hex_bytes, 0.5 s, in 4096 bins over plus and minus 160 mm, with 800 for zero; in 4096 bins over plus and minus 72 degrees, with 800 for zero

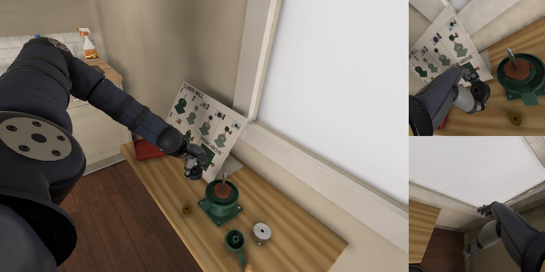R 328 113 125, 0 100 0, 94 0 34, 96, tips 15 -12 123, 21 106 124, 4 106 125, -13 107 122, -28 104 102. L -9 542 536, -1 100 1, -58 0 -82, 49, tips 15 -14 125, 24 -78 125, 6 -78 125, -10 -42 56, -22 -41 51. Camera 661, 3 59 81, 100 -5 0

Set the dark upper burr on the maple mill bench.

7FF8008008008008000008008008008008008008008008008008008008008008007CE809C8C800800800A4A800800800800800800800800800800800800800800800
